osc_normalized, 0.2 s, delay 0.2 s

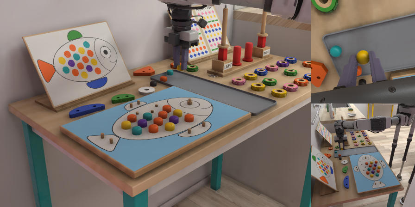R 719 -272 825, 1 0 -100, -94 34 -1, 23. Base. Camera 254 838 1200, 41 -82 -40, -89 -45 -1

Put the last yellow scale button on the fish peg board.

[-0.047, 0.298, 0.030, 0.000, 0.000, 0.000, 1.00, 0.000, 0.000, 0.000]
